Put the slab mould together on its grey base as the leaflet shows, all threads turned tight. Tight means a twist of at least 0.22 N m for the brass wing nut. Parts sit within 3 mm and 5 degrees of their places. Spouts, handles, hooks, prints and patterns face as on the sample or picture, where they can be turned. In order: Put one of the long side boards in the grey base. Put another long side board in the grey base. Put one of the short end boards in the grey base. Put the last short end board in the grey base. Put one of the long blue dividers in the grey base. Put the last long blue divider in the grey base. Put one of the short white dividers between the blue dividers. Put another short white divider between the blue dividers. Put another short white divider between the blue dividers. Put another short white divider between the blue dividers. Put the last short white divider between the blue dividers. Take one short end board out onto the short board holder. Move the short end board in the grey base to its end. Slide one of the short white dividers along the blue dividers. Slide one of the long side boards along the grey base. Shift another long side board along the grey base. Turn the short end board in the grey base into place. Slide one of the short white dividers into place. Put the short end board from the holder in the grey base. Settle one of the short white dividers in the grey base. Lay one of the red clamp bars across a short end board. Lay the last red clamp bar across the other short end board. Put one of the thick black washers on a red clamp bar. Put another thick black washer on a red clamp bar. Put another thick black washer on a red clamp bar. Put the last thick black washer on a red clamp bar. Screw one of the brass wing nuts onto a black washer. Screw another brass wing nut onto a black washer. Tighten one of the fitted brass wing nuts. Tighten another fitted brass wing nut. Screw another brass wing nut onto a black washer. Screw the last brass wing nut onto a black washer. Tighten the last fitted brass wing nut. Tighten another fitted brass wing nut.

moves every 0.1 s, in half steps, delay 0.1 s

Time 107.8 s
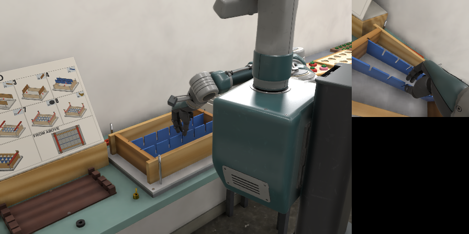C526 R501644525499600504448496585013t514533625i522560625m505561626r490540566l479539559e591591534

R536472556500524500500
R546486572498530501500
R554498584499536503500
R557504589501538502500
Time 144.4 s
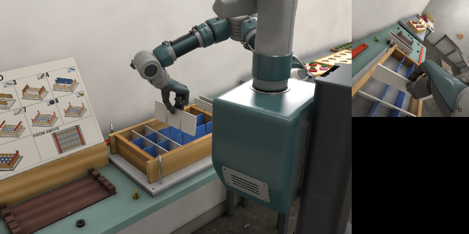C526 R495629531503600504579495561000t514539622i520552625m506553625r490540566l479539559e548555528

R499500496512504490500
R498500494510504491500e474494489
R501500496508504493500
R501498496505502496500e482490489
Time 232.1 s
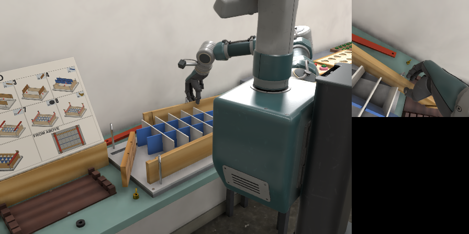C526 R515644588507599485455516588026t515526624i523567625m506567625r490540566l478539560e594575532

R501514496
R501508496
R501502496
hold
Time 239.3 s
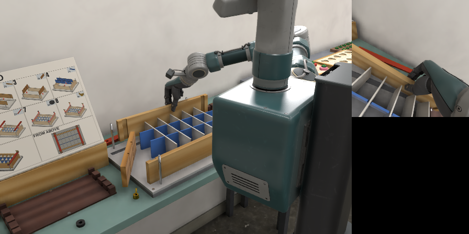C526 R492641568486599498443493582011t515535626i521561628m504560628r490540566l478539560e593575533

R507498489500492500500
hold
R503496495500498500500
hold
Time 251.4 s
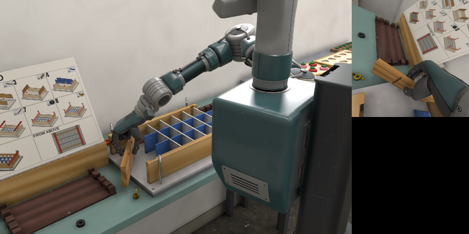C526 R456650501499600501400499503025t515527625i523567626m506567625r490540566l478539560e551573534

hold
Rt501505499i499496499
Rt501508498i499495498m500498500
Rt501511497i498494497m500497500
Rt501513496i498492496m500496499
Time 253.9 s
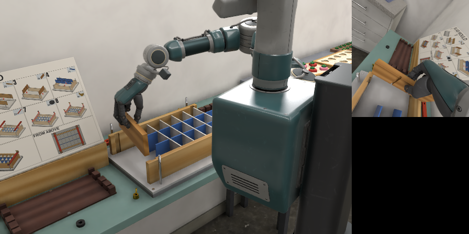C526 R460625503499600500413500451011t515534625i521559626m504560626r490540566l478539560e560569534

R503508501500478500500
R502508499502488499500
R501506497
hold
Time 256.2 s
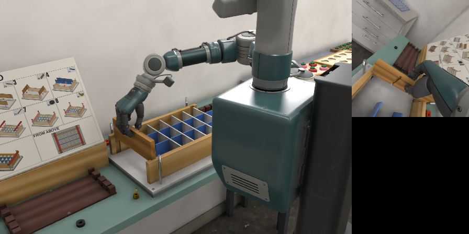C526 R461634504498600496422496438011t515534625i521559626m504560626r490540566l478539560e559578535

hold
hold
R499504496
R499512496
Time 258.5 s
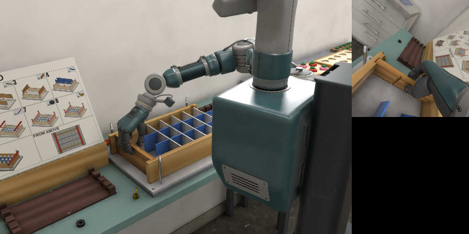C526 R461650504498600496422496438016t515531625i522561627m504562626r490540566l478539560e557584535

Rt500496499i500506499m501504500
Ri501505499
Ri502503500m502502500
Ri502501500
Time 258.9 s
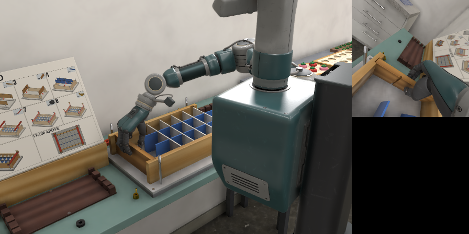C526 R461650504498600496422496438024t515527624i522566626m505566626r490540566l478539560e557584535

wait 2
R499496498
R499494498
R501486497
R501474496
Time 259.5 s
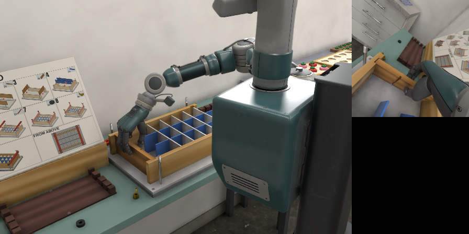C526 R460650504498600496422496438025t515527624i523567626m506566626r490540566l478539560e557584535

R504462501
R513456508
R525458519502502499500
R539464532501502497500e545480503
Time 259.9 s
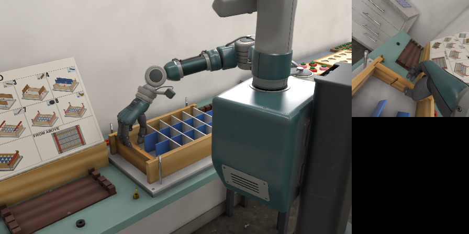C526 R462642505498600496422496438025t515527624i523567626m506566626r490540566l478539560e559581536

R556476545501502497500
R570490556
R578500561503500497500
R581504563e572504494
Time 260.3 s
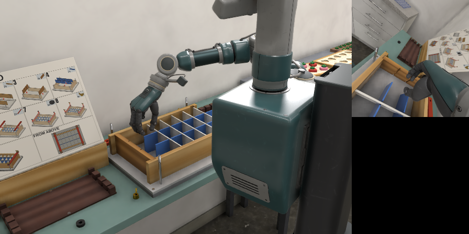C526 R473637515498600497421497439025t515527624i523567626m506566626r490540566l478539560e572579536

R582504560504500499500
R584502560504500499500
R581504556503502497500
R573508551503504497500
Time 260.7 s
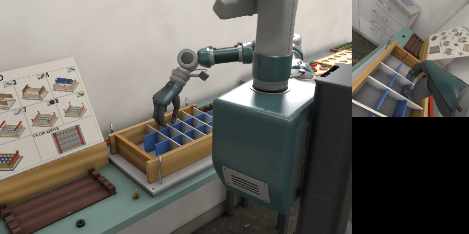C526 R491638529499600500421499439025t515527624i523567626m506566626r490540566l478539560e589581534

R557512541e542500487
R543512529501502497500e529500491
R526510517502502499500
R513510507
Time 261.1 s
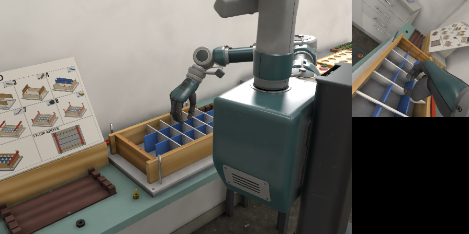C526 R505640539501600501419501441025t515527624i523567626m506566626r490540566l478539560e599582531

R504506501
hold
hold
hold
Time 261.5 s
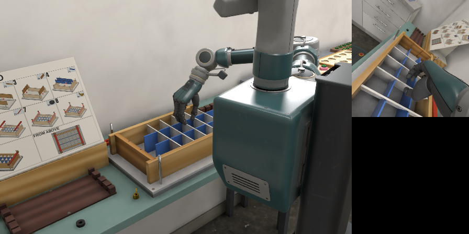C526 R506642540501600502419501441025t515527624i523567626m506566626r490540566l478539560e600583531

R499502496t500504501i500494500m500494500
R499506498
R499512498t500505500
R501518496t500505499i500497499m500497499
R501522496t500502500i500499500m500500499
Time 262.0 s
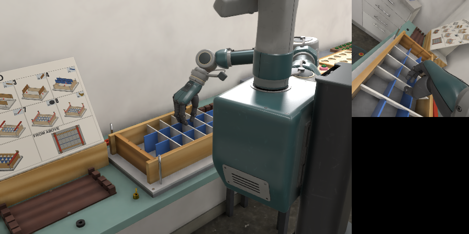C526 R506644540501600502419501441015t515531625i523561626m506561626r490540566l478539560e600583531

R501524497501502497500t500501500
R499522498m500501500
R499520498500500500500
R501516497
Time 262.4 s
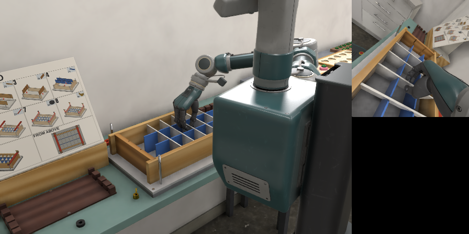C526 R506649540502600502419503442013t515533625i523560626m506560625r490540566l478539560e599584531

R501508496
R501502496
hold
hold
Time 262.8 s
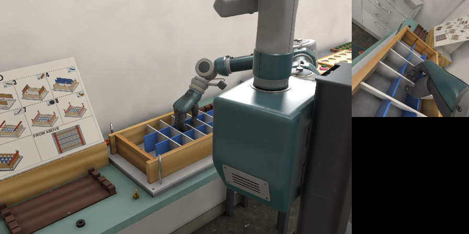C526 R506651540501600502419502442012t515533624i523560626m506561625r490540566l478539560e599585531

Rt501508499i497492498m498494500
hold
Rm498495500
Rt500504499i500496499
Rt500507499i500494499
Rt500509498i500491498m500498500
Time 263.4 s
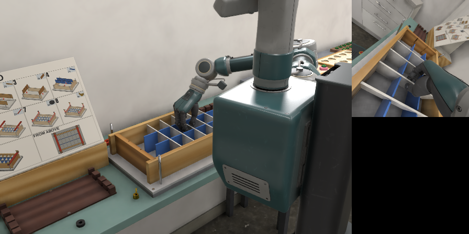C526 R506651540501600502419502442002t516538624i521554625m504555625r490540566l478539560e599585531

R499500498t500511498m500497500
Rt500513496i499489496
Rt501515495i498488495m500496499
hold
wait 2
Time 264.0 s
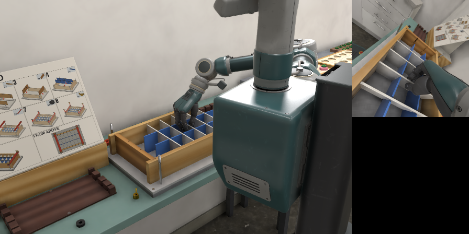C526 R506651540501600502419502442000t515539625i520553625m503554626r490540566l478539560e599585531

R497502497
R494502495
R494500494
R491500492
R490502488t500504498i502500499m501501499
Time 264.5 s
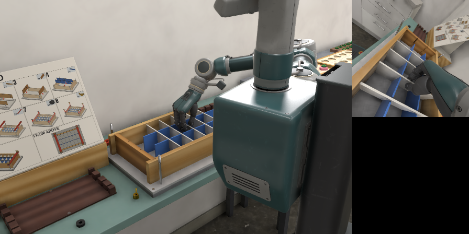C526 R506651540501600502419502442000t515539625i520553625m503554626r490540566l478539560e598585532

R490502488500498500500t500506496i503502500m501501498
R493500490t500508494i503503500m502503498
R493500490t501510493i501499498m501501497
R491498490t501510495i499495497m500498498
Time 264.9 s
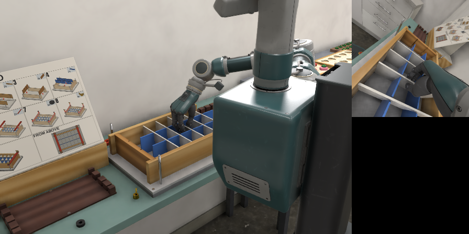C526 R504651539501600502419502441001t515540623i523556625m505557625r490540566l478539560e597585532

R491498490t501510498i497490496m499494500
R491498490500498500500
R493498490
R493498490i499495500m500498501
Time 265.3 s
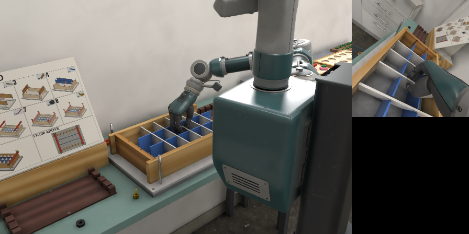C526 R502651537501600502420502441000t515540623i521555624m504555625r490540566l478539560e595585533

R493498490502498499500i499492498m500497500
R491498490i499492498
R491500490i499488496m500496498
R491500490i499487495m500495497
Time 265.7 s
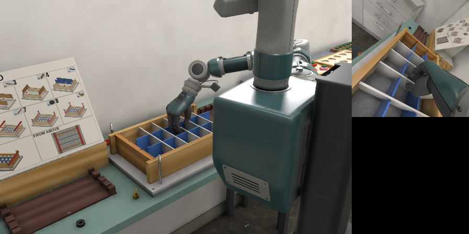C526 R500651536502600502420503440000t515540624i521554625m504555626r490540566l478539560e594585533

R491500490500498500500i499486494m500495496
R491500490
R493500492
R493498490
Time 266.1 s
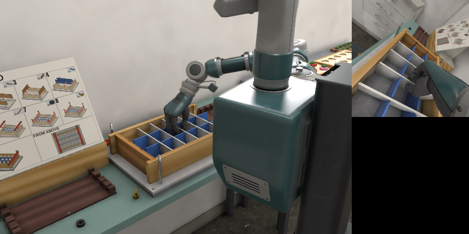C526 R498651534502600502421503439000t514538624i519552625m504553624r490540566l478539560e592585534

R493498490
R493500492500498500500
R496500495
hold
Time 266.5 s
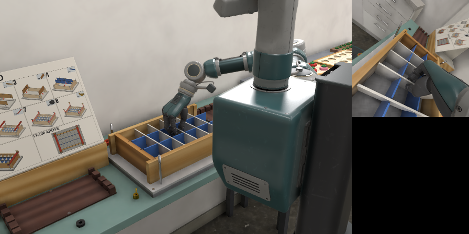C526 R497651533502600502421503439000t514538624i519552625m504553624r490540566l478539560e591586534

Re501492502
hold
hold
hold
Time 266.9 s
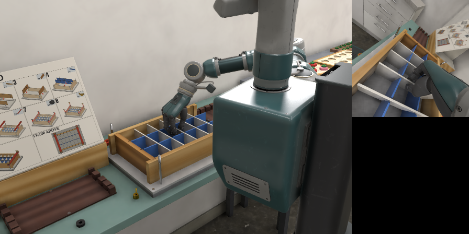C526 R496651533502600502421503438000t514538624i519552625m504553624r490540566l478539560e590584534

hold
R499500496
R498500494
hold
R498498492
R497498490
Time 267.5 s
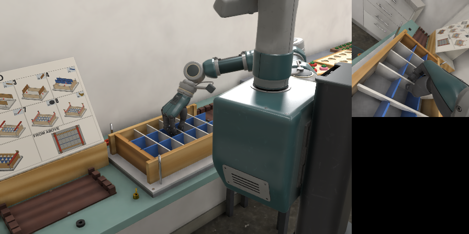C526 R496651532502600502421503438000t514538624i519552625m504553624r490540566l478539560e590584534

R498500492501502502500
R496500493
R496498493
R496500493
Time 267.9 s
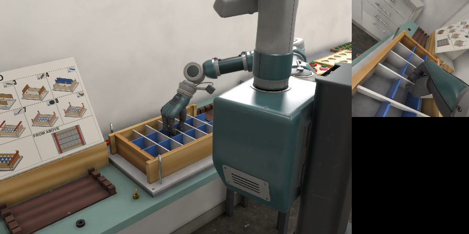C526 R495651531501600502421502439000t514538624i519552625m504553624r490540566l478539560e590584534

R496500495500502500500
R496498495
hold
hold
